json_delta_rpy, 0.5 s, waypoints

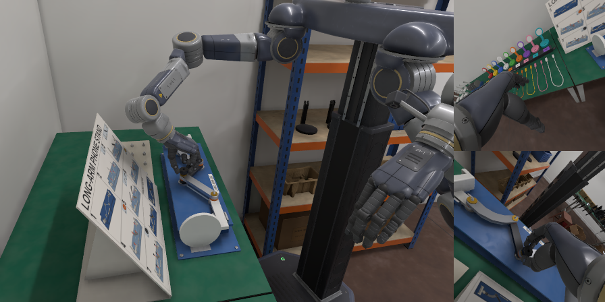R 446 -154 97, 0 0 -100, -99 10 0, 20, tips 15 28 124, 24 63 125, 6 64 125, -10 40 59, -21 40 53. L 338 398 279, 0 0 -100, -100 0 0, 96, tips 15 12 123, 21 -106 124, 4 -106 125, -13 -107 122, -28 -104 102. Base. Camera 781 629 613, -47 -75 -47, -87 50 6

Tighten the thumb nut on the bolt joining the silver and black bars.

{"right": {"position": {"x": 0.1, "y": -0.2, "z": -0.3}, "rotation": {"roll": 0.2, "pitch": -0.2, "yaw": -58.2}, "grip": 0.05, "thumb": {"thumb_x": 1.9, "thumb_y": 17.0, "thumb_z": -5.0}, "index": {"index_x": -1.0, "index_y": -8.0, "index_z": -2.0}, "middle": {"middle_x": -0.9, "middle_y": -10.0, "middle_z": -4.0}, "ring": {"ring_x": 0.0, "ring_y": 1.0, "ring_z": -2.6}, "little": {"little_x": 0.1, "little_y": 0.8, "little_z": -1.5}}, "left": {"position": {"x": -0.2, "y": -0.3, "z": 0.1}, "rotation": {"roll": 0.1, "pitch": 0.0, "yaw": 0.0}}, "base": {"forward": 0.2, "left": -0.1, "turn_left": 0.0}}
